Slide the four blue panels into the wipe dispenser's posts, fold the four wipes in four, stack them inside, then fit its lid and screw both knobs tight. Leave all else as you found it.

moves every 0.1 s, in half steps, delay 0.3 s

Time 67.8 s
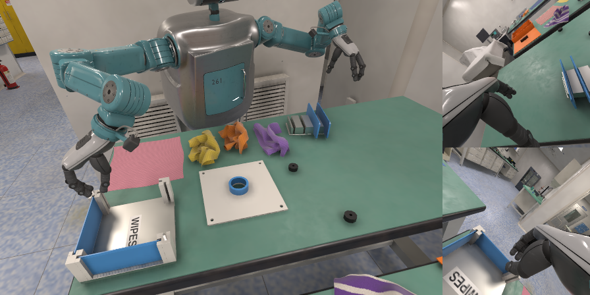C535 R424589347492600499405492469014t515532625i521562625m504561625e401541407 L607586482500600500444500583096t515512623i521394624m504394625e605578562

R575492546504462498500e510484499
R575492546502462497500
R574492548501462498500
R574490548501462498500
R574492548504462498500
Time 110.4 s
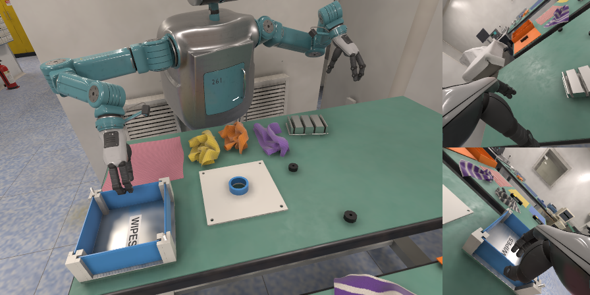C535 R431603365501600494517494402031t514523624i521570625m504570625e370554438 L607586482500600500444500583096t515512623i521394624m504394625e605578562

R500484500e500468500 L499482502e499474509
R500468500e498446499 L499468502e499454513
R499456502e498436499 L499456502498500499500e497444512
R499446502e499436502 L499446502e497442508
R500448500e499444502 L500448500e498448503
R500454500e500452500 L500456500e497454501
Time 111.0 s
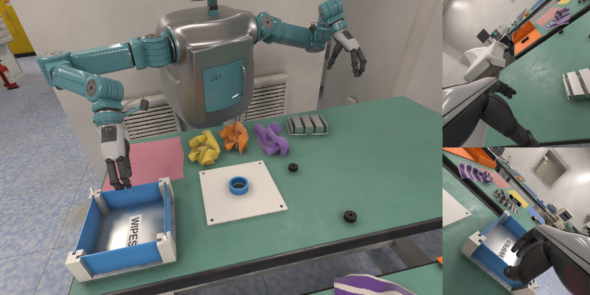C535 R431598365501600494517494402031t514523624i521570625m504570625e370548438 L607581482500600500444500583096t515512623i521394624m504394625e605573563

R500462500e500458500 L500462500e494460501
R500460500e500456500 L500460500e494460501
R500458500e500456500 L500458500e494458501
R500460500e500458500 L500460500e494458501
R501460498e500458500 L500462500e494458501
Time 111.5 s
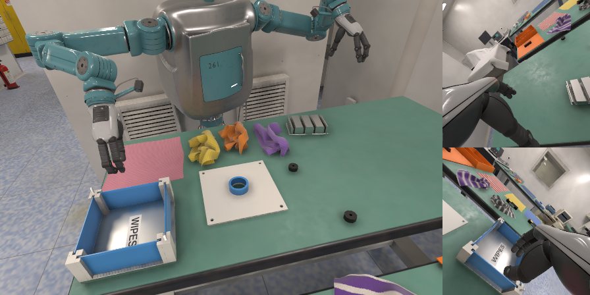C535 R431585365501600494517494402031t514523624i521570625m504570625e369534438 L607568482500600499444501583096t515512623i521394624m504394625e604560564

R500462500e500460500 L501462498e496460500
R500464500e500462500 L501464498e496460500
R501466498e501462498 L501466498e494462501
R501474498e502462497 L501474498502500501500e492464505
Re501474498 Le495476504
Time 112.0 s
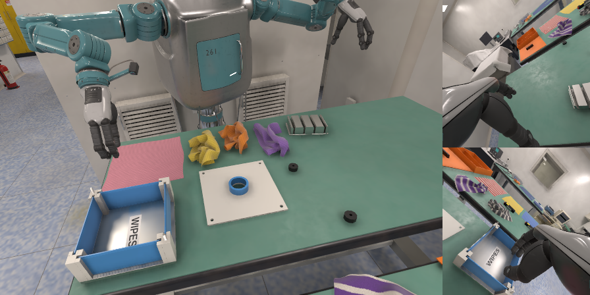C535 R431574365501600494517494402031t514523624i521570625m504570625e369523438 L607558482500600499444501583096t515512623i521394624m504394625e603549564

hold
hold
hold
hold
hold
